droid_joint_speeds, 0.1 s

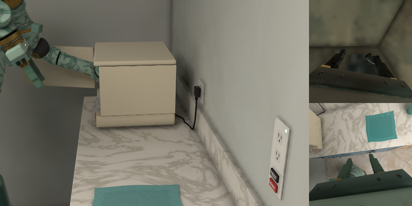R joints 110 27 -115 114 -120 57 -142, 466 -31 1204, 35 31 -88, 66 -75 0, 50. L joints -14 34 20 72 -80 11 -71, 415 628 971, 88 30 -38, 31 -95 -2, 88. Torso joints 529. Camera 1313 -840 1549, -47 82 -34, 87 50 1

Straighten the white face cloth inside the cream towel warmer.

[0.00, 0.00, 0.00, 0.01, -0.01, 0.00, 0.01, 0.54, -0.12, 0.95, -1.40, 0.18, 1.03, -1.56, 1.21, 0.20, 0.002]
